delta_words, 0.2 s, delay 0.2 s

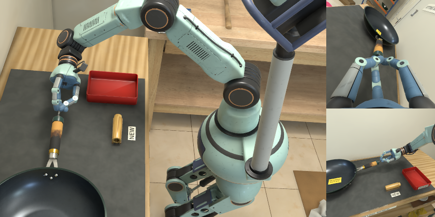R -193 963 896, 1 26 -97, -98 -20 -6, 2, tips 0 1 142, -3 11 142, -4 -15 138. Base. Camera 1102, 9 72 69, 99 -13 0

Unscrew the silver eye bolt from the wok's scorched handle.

R right 2 up 2 tipnear 1 ccw 13 tipleft 47 open 10t500509495i490482491m518507494 B500500500
